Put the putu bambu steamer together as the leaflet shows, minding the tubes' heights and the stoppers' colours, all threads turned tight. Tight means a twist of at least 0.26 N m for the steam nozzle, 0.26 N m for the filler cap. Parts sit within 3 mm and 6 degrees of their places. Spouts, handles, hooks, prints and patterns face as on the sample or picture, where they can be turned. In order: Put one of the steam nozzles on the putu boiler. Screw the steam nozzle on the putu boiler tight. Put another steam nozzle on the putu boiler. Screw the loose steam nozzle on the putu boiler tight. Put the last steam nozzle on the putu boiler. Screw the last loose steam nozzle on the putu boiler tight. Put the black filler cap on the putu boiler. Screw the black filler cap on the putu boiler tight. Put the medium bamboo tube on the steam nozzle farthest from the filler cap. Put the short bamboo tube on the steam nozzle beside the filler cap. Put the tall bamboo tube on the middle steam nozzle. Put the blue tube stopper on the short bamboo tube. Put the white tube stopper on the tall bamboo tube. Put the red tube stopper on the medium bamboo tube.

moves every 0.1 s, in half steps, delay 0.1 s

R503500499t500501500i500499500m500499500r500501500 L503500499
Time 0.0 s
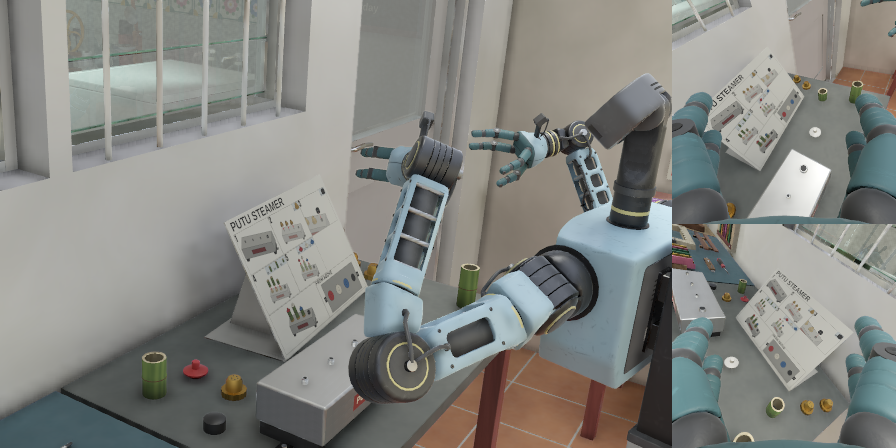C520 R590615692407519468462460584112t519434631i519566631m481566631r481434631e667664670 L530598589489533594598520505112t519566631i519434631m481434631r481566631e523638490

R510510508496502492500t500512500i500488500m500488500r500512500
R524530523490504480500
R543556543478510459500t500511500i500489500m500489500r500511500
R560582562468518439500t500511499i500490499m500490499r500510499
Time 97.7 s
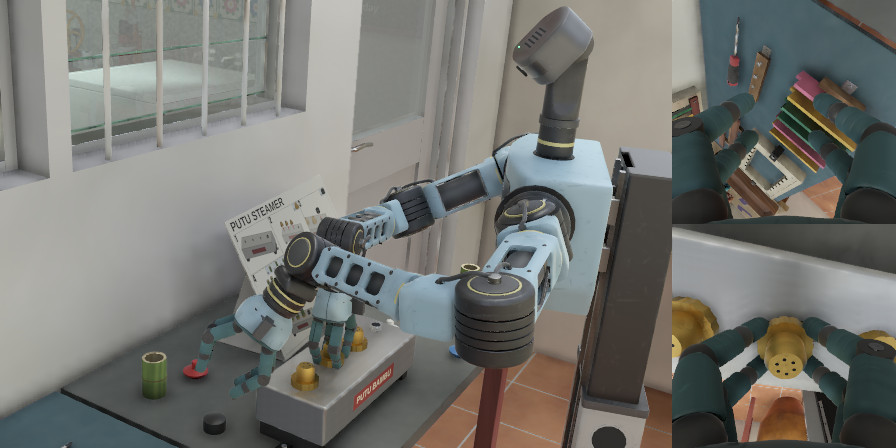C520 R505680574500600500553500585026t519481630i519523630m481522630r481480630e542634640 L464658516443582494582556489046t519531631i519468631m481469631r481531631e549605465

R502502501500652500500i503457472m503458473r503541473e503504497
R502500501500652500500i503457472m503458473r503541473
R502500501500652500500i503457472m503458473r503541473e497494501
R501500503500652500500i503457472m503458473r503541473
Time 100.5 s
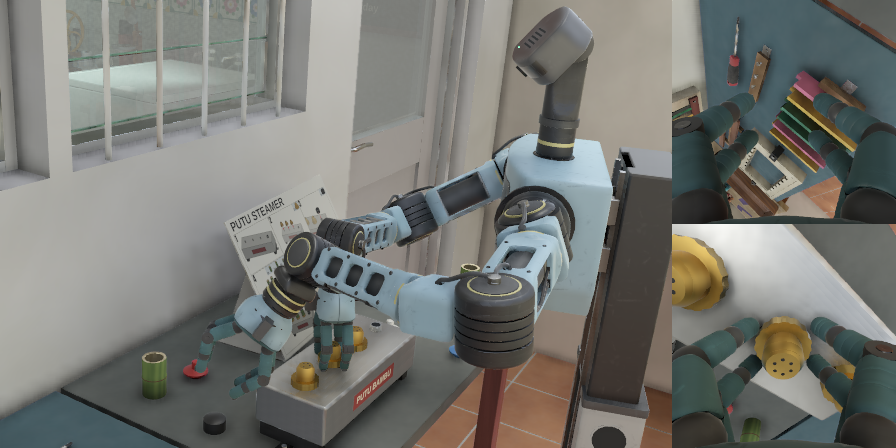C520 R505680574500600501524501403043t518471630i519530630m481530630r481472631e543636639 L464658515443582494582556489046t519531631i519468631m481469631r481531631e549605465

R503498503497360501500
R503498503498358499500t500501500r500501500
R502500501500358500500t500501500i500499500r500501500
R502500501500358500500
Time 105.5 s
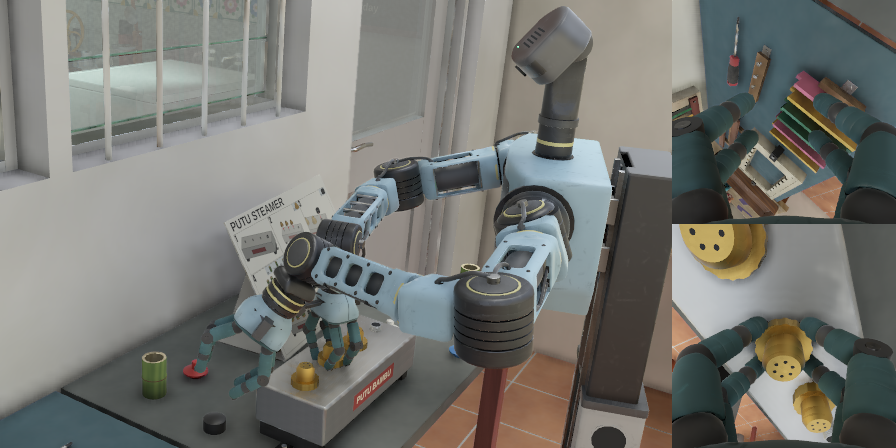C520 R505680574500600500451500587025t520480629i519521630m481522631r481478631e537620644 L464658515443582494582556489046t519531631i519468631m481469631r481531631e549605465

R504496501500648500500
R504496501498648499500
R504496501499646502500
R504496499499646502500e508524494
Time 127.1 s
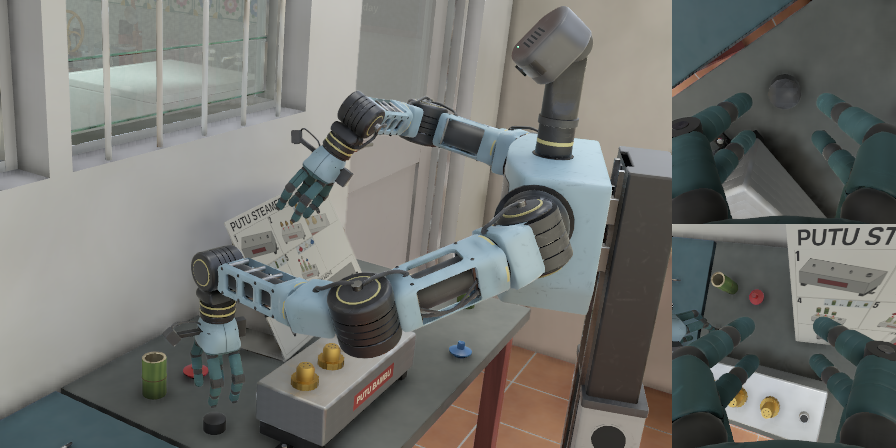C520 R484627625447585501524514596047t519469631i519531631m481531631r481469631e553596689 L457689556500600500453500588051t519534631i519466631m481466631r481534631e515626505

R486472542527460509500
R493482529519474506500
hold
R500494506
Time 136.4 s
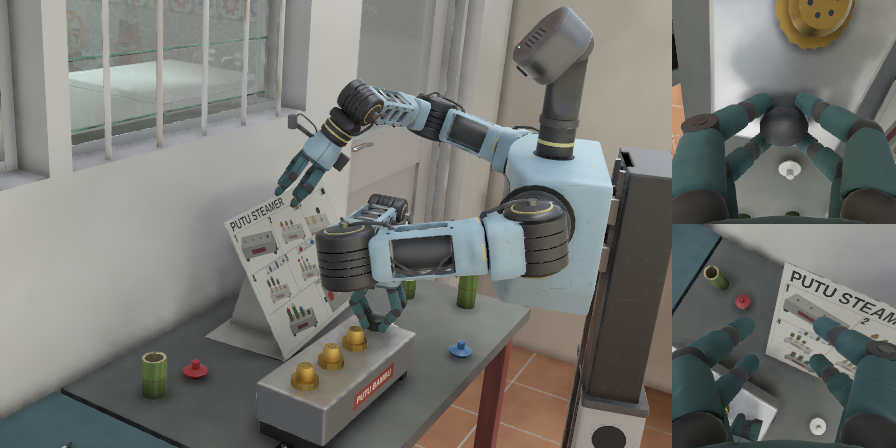C520 R481623632443582501502500600047t519469631i519531631m481531631r481469631e556595692 L528679610500600501414500551017t519516630i519483631m481483630r481517631e508617536

L502502501500652500500
L502502501500652500500
L502502501500650500500
L502502501500650500500
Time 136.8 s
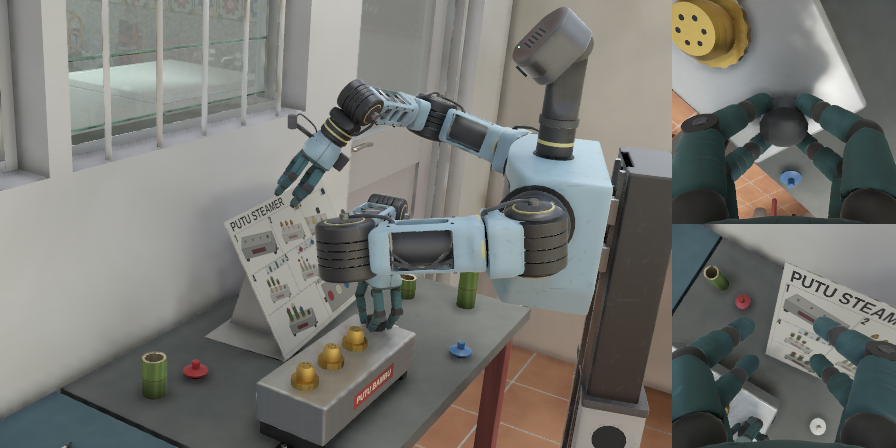C520 R481623632443582501502500600047t519469631i519531631m481531631r481469631e556595692 L528679610500600500470500595017t519516630i519483631m481483630r481517631e508615537

L502500501500652500500
L502500501500652500500
L502500501500652500500
L502500501500650500500
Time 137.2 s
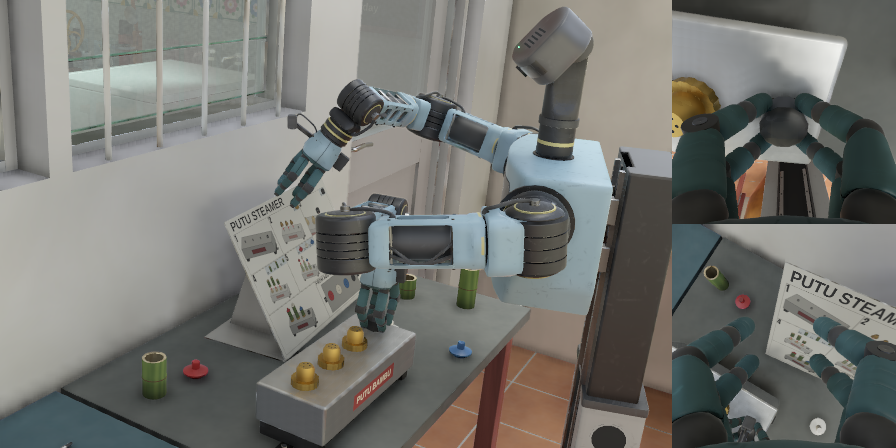C520 R481623632443582501502500600047t519469631i519531631m481531631r481469631e556595692 L528679610500600500550500587017t519516630i519483631m481483630r481517631e508612537

L502500501500652500500
L502500501500652500500
L502500501500652500500
L502500501500650500500
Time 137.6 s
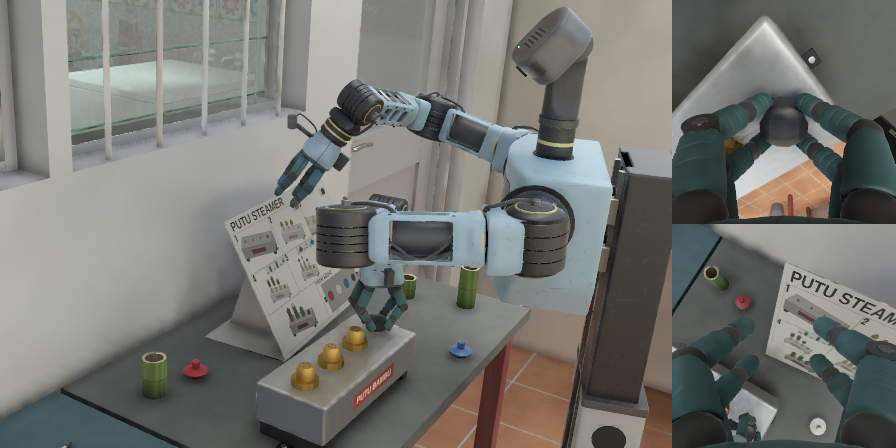C520 R481623632443582501502500600047t519469631i519531631m481531631r481469631e556595692 L528679610500600500598500521017t519516630i519483631m481483630r481517631e507610538

L503500499500650500500
L503500499498652499500
L503500499498652499500
L502500501500650500500
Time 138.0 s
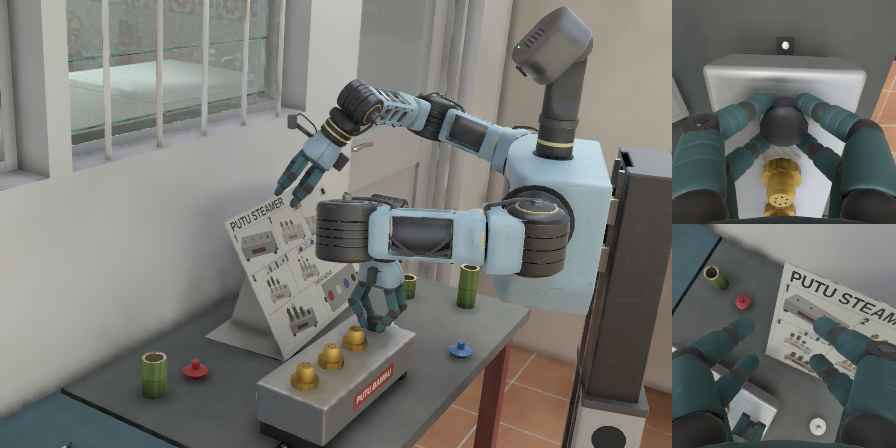C520 R481623633443582501502500600047t519469631i519531631m481531631r481469631e556595692 L528679610500600500581500442017t519516630i519483631m481483630r481517631e507608538

L503500499500650500500
L503500499500642500500
L503500499500604500500
L502500501500558500500
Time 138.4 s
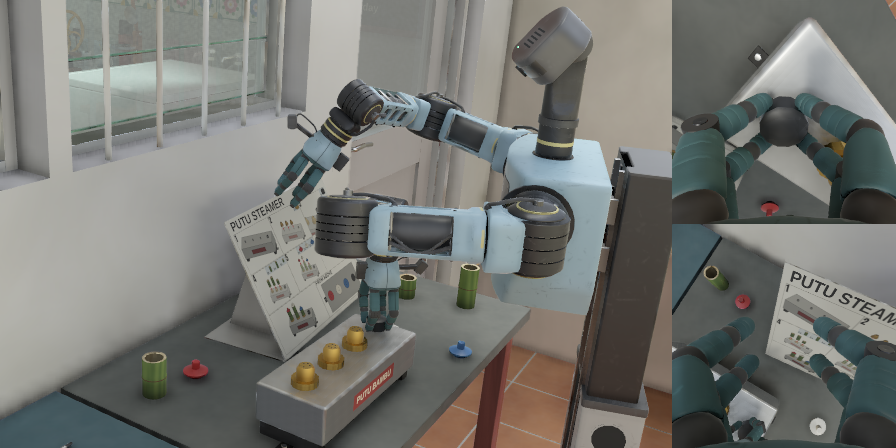C520 R481623633443582501502500600047t519469631i519531631m481531631r481469631e556595692 L528679610500600500507500400017t519516630i519483631m481483630r481517631e507606539

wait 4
Lt500495498i500511496m500509497r500490496
Lt500499500i500499500m500499500r500499500
L503500499500498500500t500502500i500498500m500498500r500502500
Lt500504500i500496500m500496500r500503500
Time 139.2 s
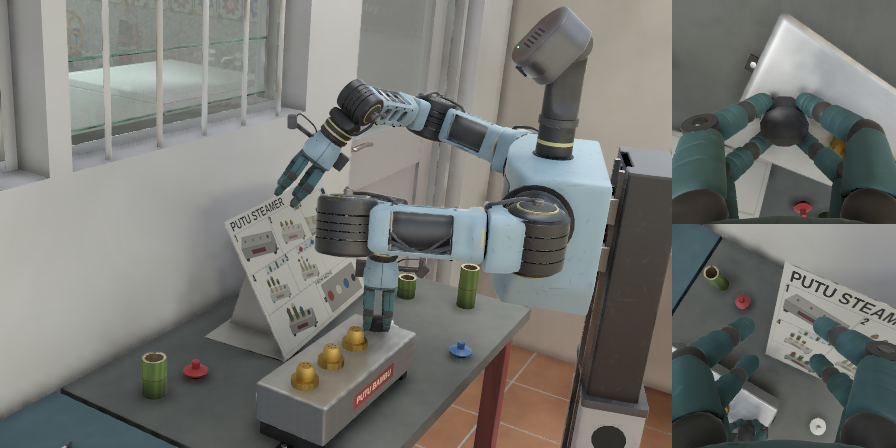C520 R481623633443582501502500600047t519469631i519531631m481531631r481469631e556595692 L527679610500600500497500400019t519517630i519482631m481483630r481518631e507606539

Lt499507500i500493500m500493500r500507500
L503502499500492500500t499508501i500493500m500492501r500508500
L503500499500460500500t499508501m500492501r500507500
L503500499500424500500t500503500i500498500m500497500r500503500
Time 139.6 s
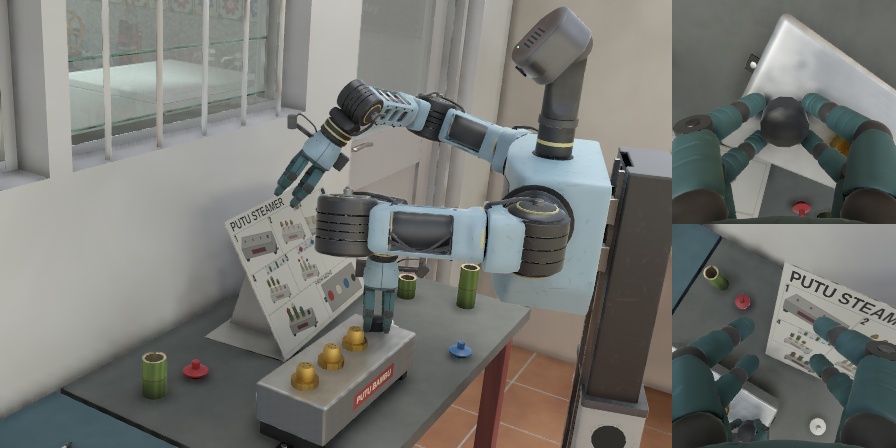C520 R481623633443582501502500600047t519469631i519531631m481531631r481469631e556595692 L528679610500600500498500400031t519524630i519476631m481477630r481524631e507606539

L501498498500388500500m500499500
L501500498500370500500t500499500r500499500
L501500498499360502500e500502500
L503500499499356502500
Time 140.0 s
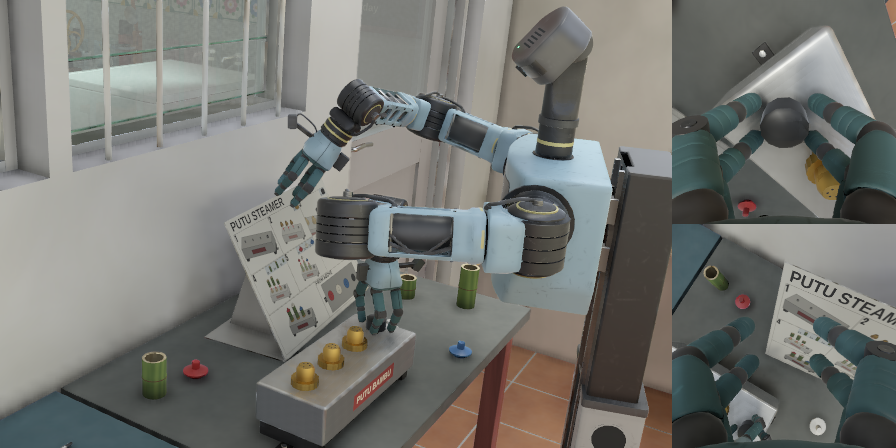C520 R481623633443582501502500600047t519469631i519531631m481531631r481469631e556595692 L528680610500600500556500417036t519527631i519474631m481474631r481526631e507607539

L503498499499354502500
L503498499500354500500
L503498499502354501500
L501500498502354501500
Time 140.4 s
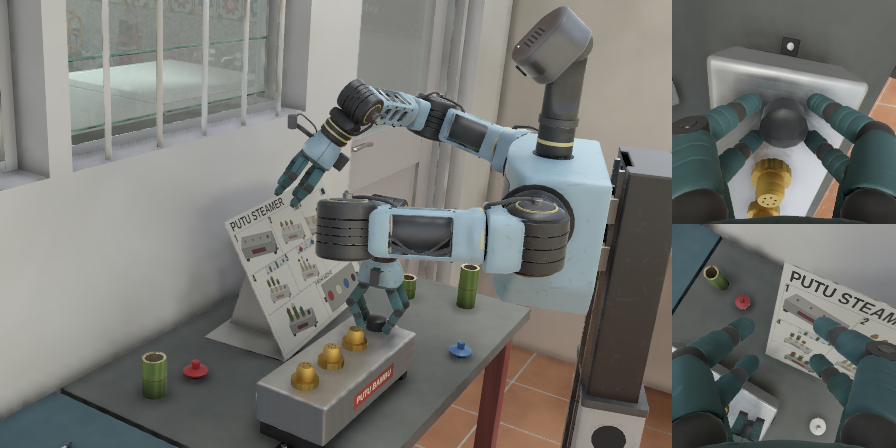C520 R481623633443582501502500600047t519469631i519531631m481531631r481469631e556595692 L528679610500600499599500483036t519526631i519474631m481474631r481526631e507608539

L501500498500354500500
L501500498500354500500
L503498499500356500500
L503500499499356502500
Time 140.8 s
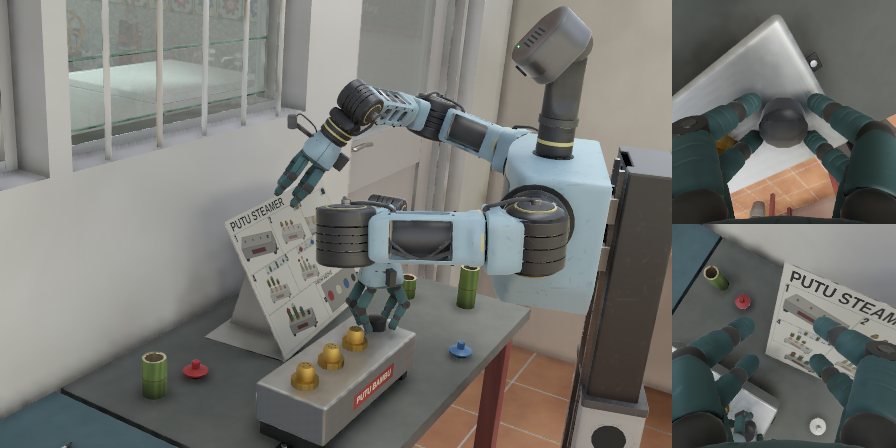C520 R481623633443582501502500600047t519469631i519531631m481531631r481469631e556595692 L528680610501600500586499551036t519526631i519474631m481474631r481526631e507610538

L503500499500356500500
L501500498500354500500
L501498498500354500500
L503500499500354500500
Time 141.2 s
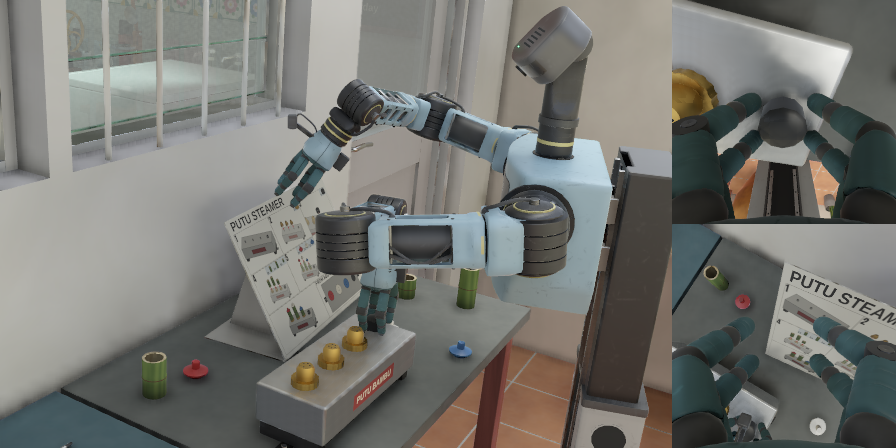C520 R481623633443582501502500600047t519469631i519531631m481531631r481469631e556595692 L527680610501600500512500599036t519526631i519474631m481474631r481526631e508613537

L503498499499354502500
L503500499499354502500
L503500499500354500500
L503500499500354500500
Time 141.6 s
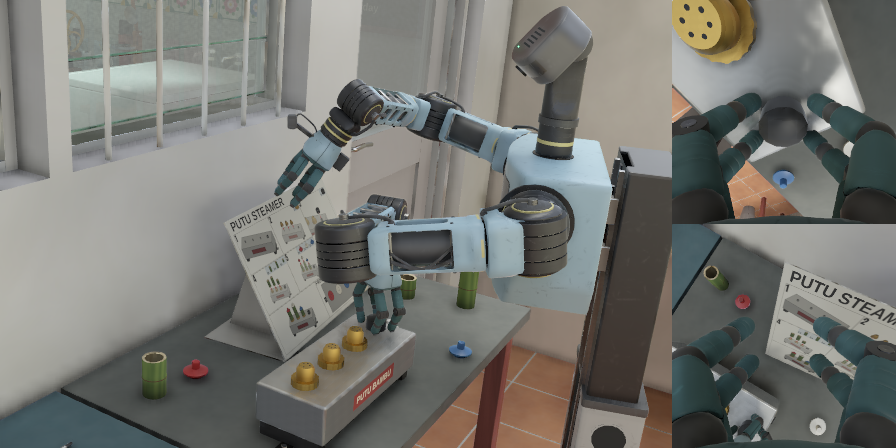C520 R481623633443582501502500600047t519469631i519531631m481531631r481469631e556595692 L528680610500600501436500577036t519526631i519474631m481474631r481526631e508616536

L503498499500354500500
L503498499500356500500
L501500498500356500500
L503500499500356500500
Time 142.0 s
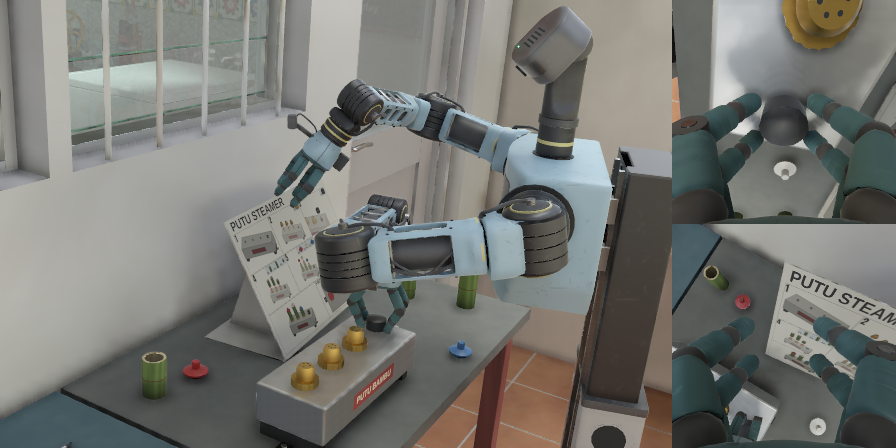C520 R481623633443582501502500600047t519469631i519531631m481531631r481469631e556595692 L528679610500600501401500517036t519526631i519474631m481474631r481526631e509618536

L501500498500354500500
L503500499500362500500
L503498499500398500500
hold
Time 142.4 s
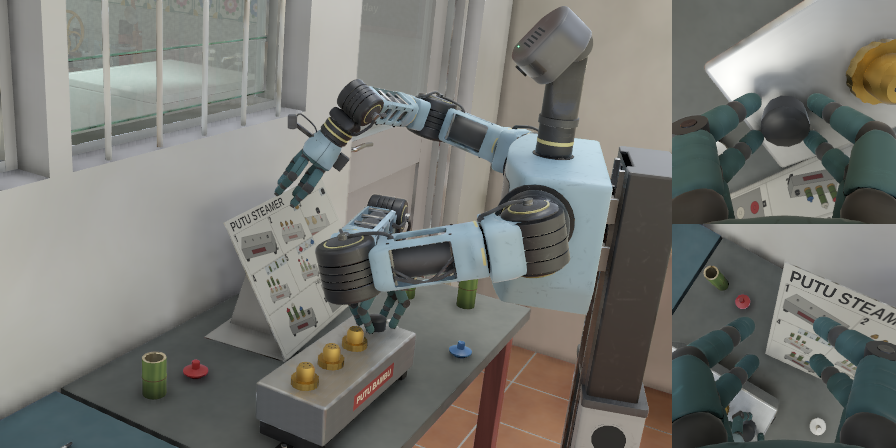C520 R481623633443582501502500600047t519469631i519531631m481531631r481469631e556595692 L528680610500600501419500441036t519526631i519474631m481474631r481526631e510622536

hold
hold
L501500498
hold
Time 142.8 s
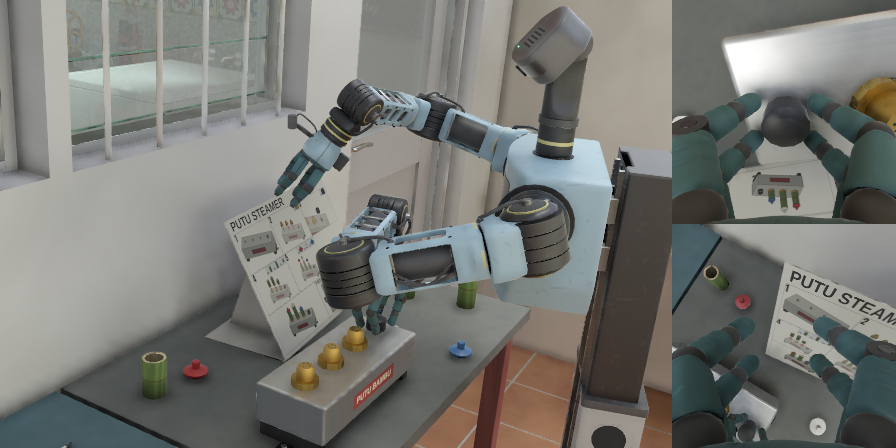C520 R481623633443582501502500600047t519469631i519531631m481531631r481469631e556595692 L527680610500600500436500423036t519526631i519474631m481474631r481526631e510624536

hold
hold
L501500496
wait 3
Lt500496500i500504500m500504500r500495500
L501500498500502500500
Lt500496500i500504500m500504500
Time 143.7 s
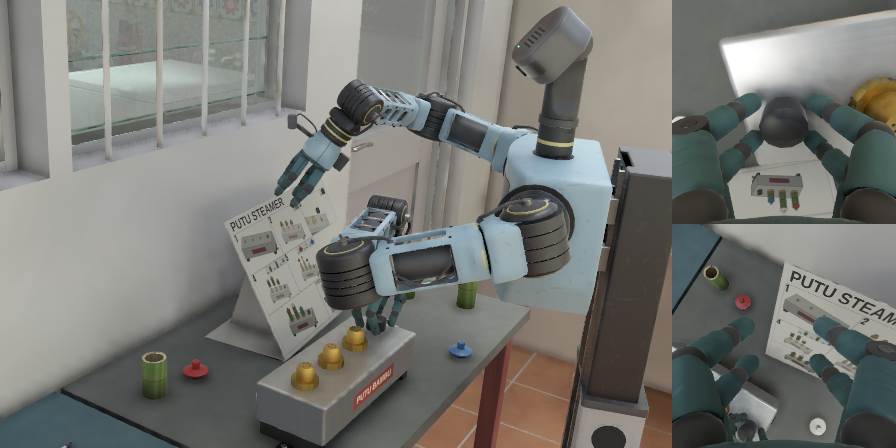C520 R481623633443582501502500600047t519469631i519531631m481531631r481469631e556595692 L527680610500600500436500423033t519524631i519475631m481475631r481524631e510624535

L501500498500504500500t500496500i500504500m500504500r500495500
L503498499500504500500t500496500i500504500m500504500r500496500
L503498499500510500500t500496500i500504500m500504500r500496500e497490501
L503498499500540500500t500496500i500499500m500504500r500495500
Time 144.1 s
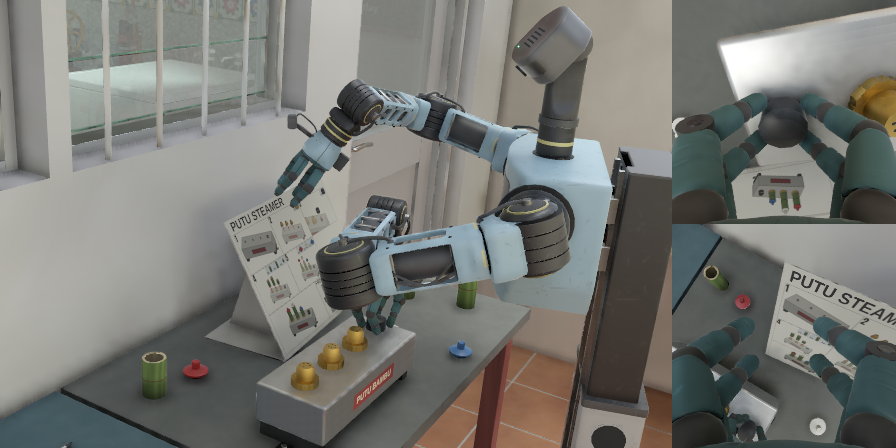C520 R481623633443582501502500600047t519469631i519531631m481531631r481469631e556595692 L527680610500600500435500424025t519520631i519479631m481479631r481519631e510624535

L503500499500576500500t500501500i500499500m500501500r500501500
L503500499500612500500t500494498i500511497m500510497r500489496
L503500499500630500500t500486494i500523491m500521491r500477490
L503498499500640500500t500481491i500530485m500529485r500469484
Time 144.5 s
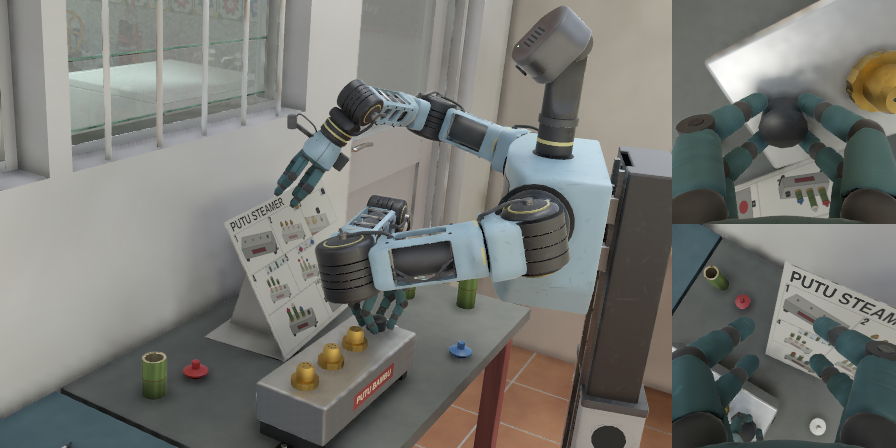C520 R481623633443582501502500600047t519469631i519531631m481531631r481469631e556595692 L527680610500600500414500449022t519518631i519480631m481481631r481519631e509621536

L501498498502644501500i500526487m500527486r500471485
L501498498502646501500t499484493r500473486
L501496498500646500500
L501496498500644500500
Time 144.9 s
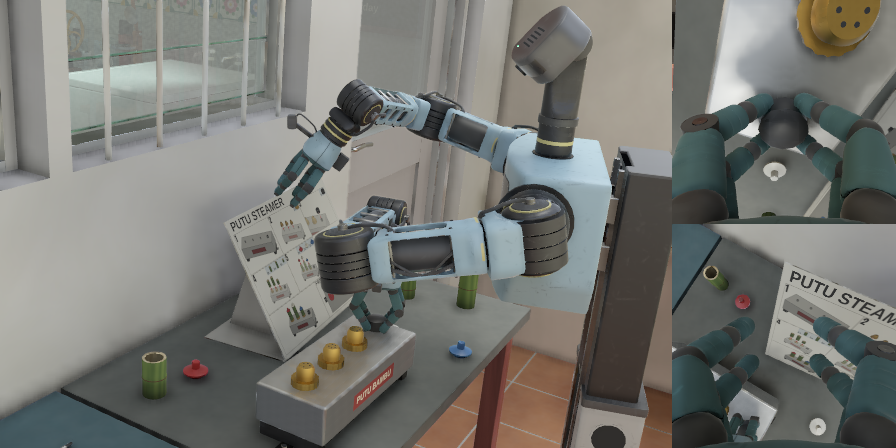C520 R481623633443582501502500600047t519469631i519531631m481531631r481469631e556595692 L527680610500600501406500535015t519515629i519484630m481484630r481516630e508617536

L501496498500644500500
L501496498500644500500
L501496498500646500500
L501496498502646501500
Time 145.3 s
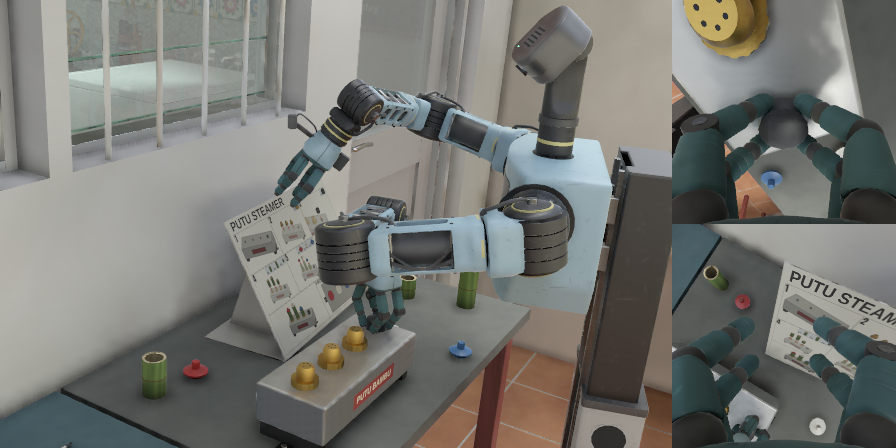C520 R481623633443582501502500600047t519469631i519531631m481531631r481469631e556595692 L527680610501600500451500587015t519515629i519484630m481484630r481516630e508615536

L501496498502646501500
L501496498502646501500
L501496498500644500500
L501496498500644500500
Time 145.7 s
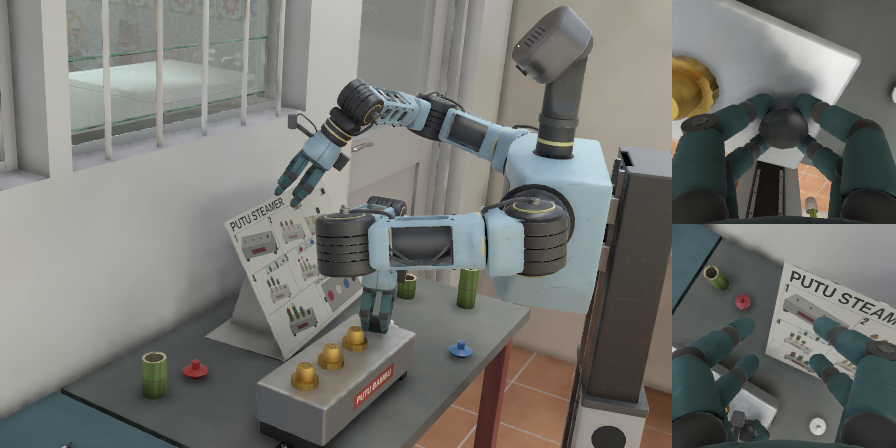C520 R481623633443582501502500600047t519469631i519531631m481531631r481469631e556595692 L528680610501600500539500592015t519515629i519484630m481484630r481516630e508612537

L501496498500644500500
L501496498500646500500
L501496498500646500500
L501496498500646500500
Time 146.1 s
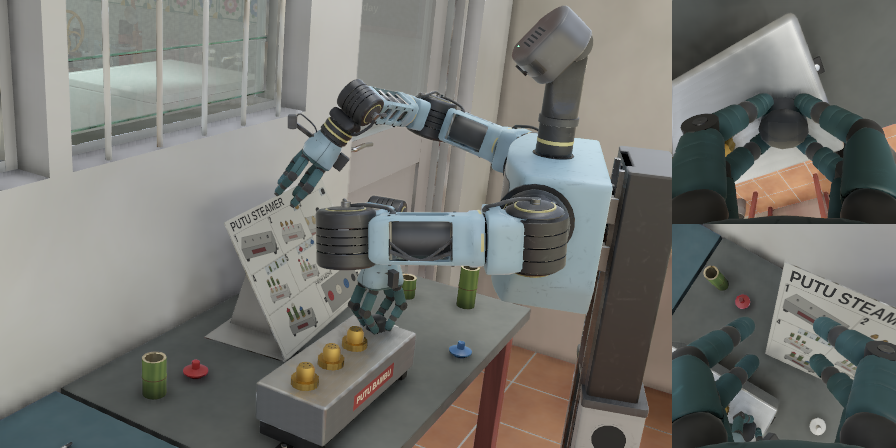C520 R481623633443582501502500600047t519469631i519531631m481531631r481469631e556595692 L528680610500600499589500545015t519515629i519484630m481484630r481516630e507610538

L501496498500644500500
L501496498500644500500
L501496498501646498500
L501496498501646498500
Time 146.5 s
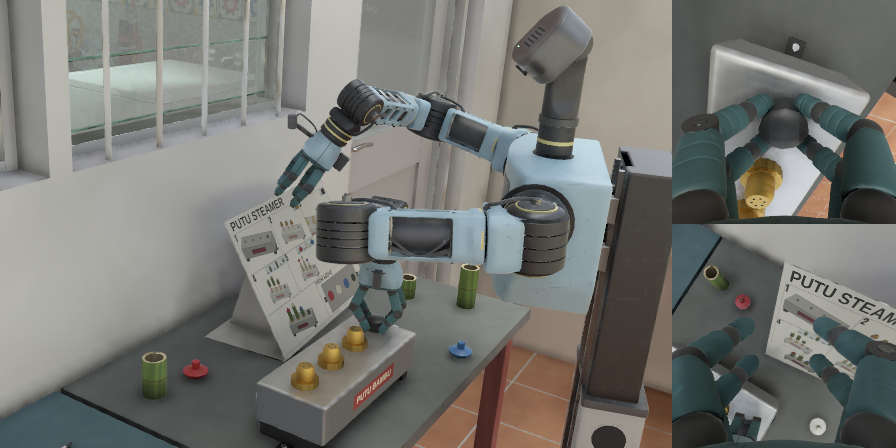C520 R481623633443582501502500600047t519469631i519531631m481531631r481469631e556595692 L528680610500600499594500466015t519515629i519484630m481484630r481516630e507608539

L501496498501646498500
L501496498500644500500
L501496498500638500500
L501496498500600500500
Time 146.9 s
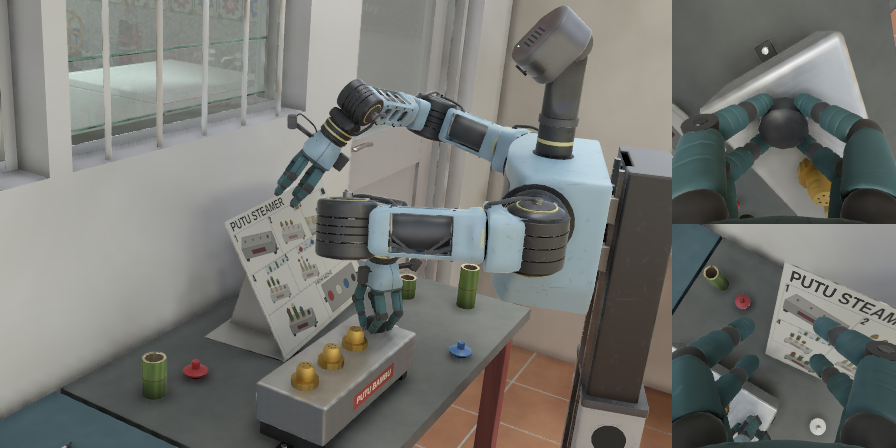C520 R481623633443582501502500600047t519469631i519531631m481531631r481469631e556595692 L528680610500600500531500405015t519516629i519484630m481484630r481515630e507606539

L501496498500558500500
hold
hold
hold
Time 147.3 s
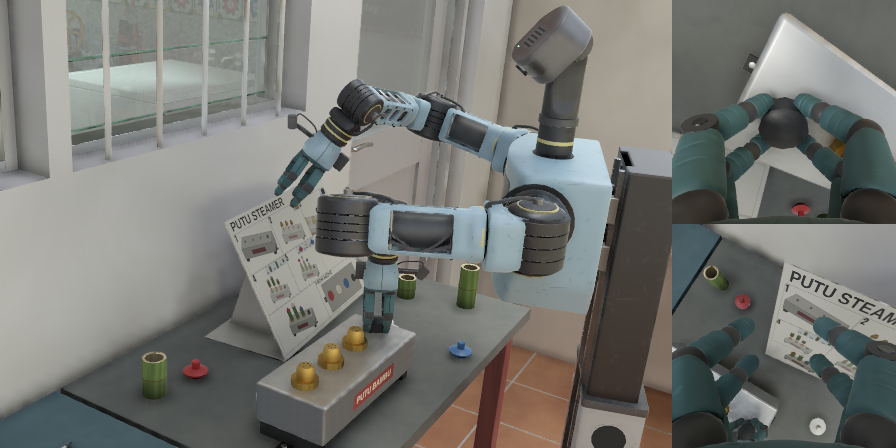C520 R481623633443582501502500600047t519469631i519531631m481531631r481469631e556595692 L528680610500600500497500400015t519515629i519484630m481484630r481515630e507606539

hold
L501496498500498500500t500492497i500514495m500514494r500485494
Lt500499500i500501500m500500499r500501500
L501494498t500502500i500498500m500498500r500502500
L501494498500498500500t500504500i500496500m500496500r500504500
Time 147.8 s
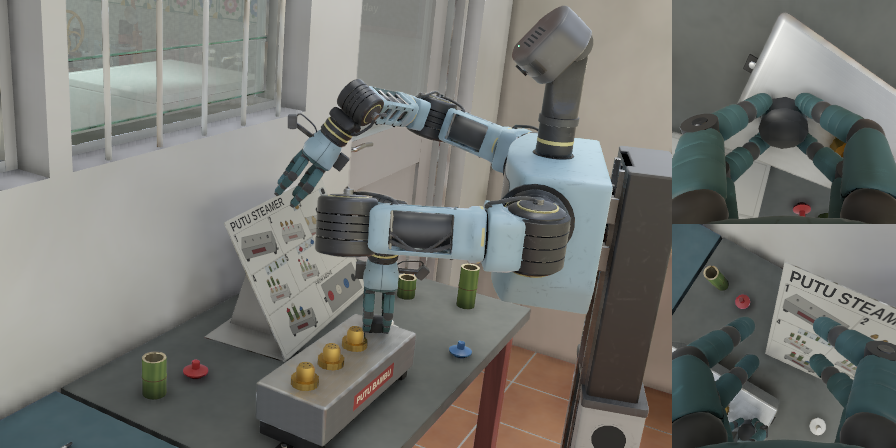C520 R481623633443582501502500600047t519469631i519531631m481531631r481469631e556595692 L527680610500600500498500400019t519517630i519482631m481482630r481518631e507606539

L501494498500496500500t500507500i500494500m500494500r500507500
L501494498500490500500t499508501i500493500m500493501r500509500
L503496499500460500500i500492500r500506500
L503500499500424500500i500496500
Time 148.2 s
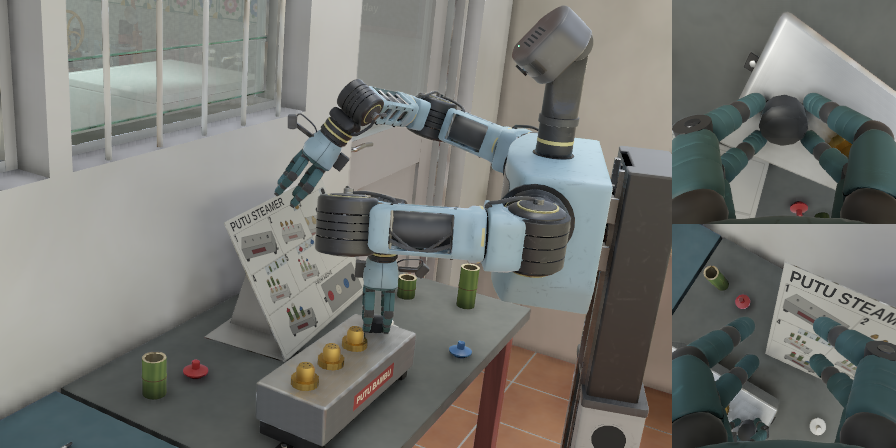C520 R481623633443582501502500600047t519469631i519531631m481531631r481469631e556595692 L527679610500600500504500400034t519525631i519475631m481475631r481525631e507606539

L503500499500390500500i500499500
L503500499500370500500
L503500499500360500500e500504500
L503500499499356502500
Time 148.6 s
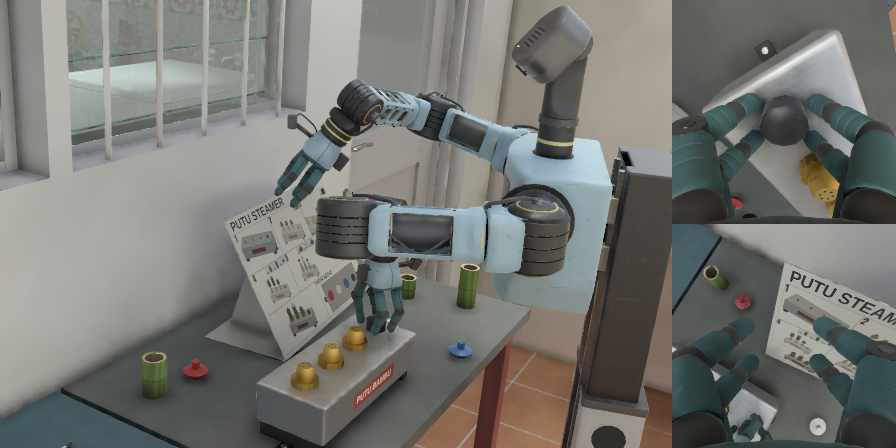C520 R481623633443582501502500600047t519469631i519531631m481531631r481469631e556595692 L527680610500600500564500423036t518526631i519474631m481474631r481526631e507607538

L501498498499354502500
L501498498499354502500
L501498498502354501500
L503500499502354501500
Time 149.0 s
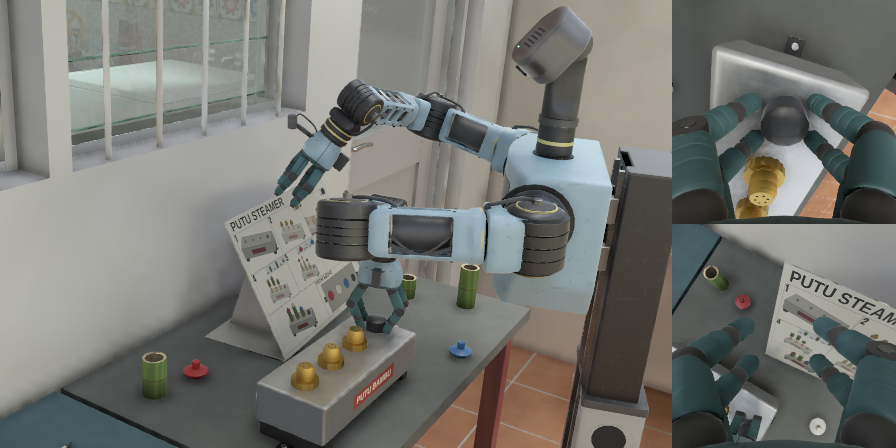C520 R481623633443582501502500600047t519469631i519531631m481531631r481469631e556595692 L527680610500600499600500494036t518526631i519474631m481474631r481526631e507608538

L503500497500354500500
L503500497500354500500
L501498498500356500500
L501498498499356502500
